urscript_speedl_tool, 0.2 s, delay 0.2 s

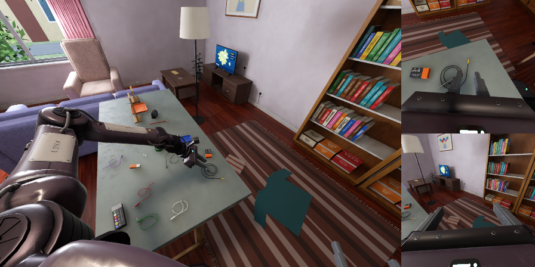R 428 488 59, 33 16 93, 94 -6 -32, 110. L 19 611 444, 69 72 1, 2 0 -100, 26. Base. Head 24 42. Camera 1562, 0 67 74, 100 0 0

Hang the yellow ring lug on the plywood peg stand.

speedl(in_tool([0.000, 0.000, 0.000, 0.00, 0.00, 0.00]), a=5) # right
rq_move(0) # right
speedl(in_tool([-0.083, -0.003, 0.130, -0.05, -0.01, 0.04]), a=5) # left
rq_move(195) # left
set_base([0.000, 0.000, 0.00])
set_head([0.00, 0.00])
